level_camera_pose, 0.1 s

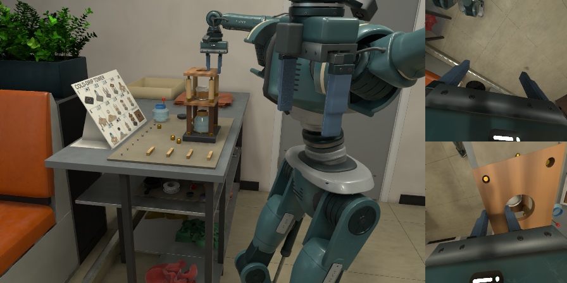R 9 225 1511, 0 100 0, -99 0 16, 35. L 126 122 455, 0 100 0, 27 0 -96, 110. Base. Camera 534, 1 34 94, 100 -2 0
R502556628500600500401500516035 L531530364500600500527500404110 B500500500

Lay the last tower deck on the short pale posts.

R502557628499600500401499516000
